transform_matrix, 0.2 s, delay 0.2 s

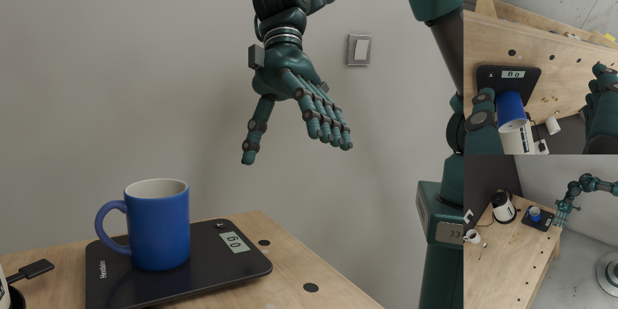R 550 -372 152, 46 17 -87, 35 87 35, 126, tips 0 -76 145, 35 74 147, 12 74 147, -12 74 147, -35 74 147. Camera 1022 -260 254, -90 -37 -24, -38 92 0
matrix: -0.814 0.354 0.461 0.550 0.471 0.866 0.168 -0.372 -0.340 0.354 -0.871 0.152; gripper: 0.126; thumb: 0.000 -0.076 0.145; index: 0.035 0.074 0.147; middle: 0.012 0.074 0.147; ring: -0.012 0.074 0.147; little: -0.035 0.074 0.147

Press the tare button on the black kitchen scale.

matrix: -0.815 0.353 0.459 0.534 0.471 0.865 0.171 -0.360 -0.337 0.356 -0.872 0.167
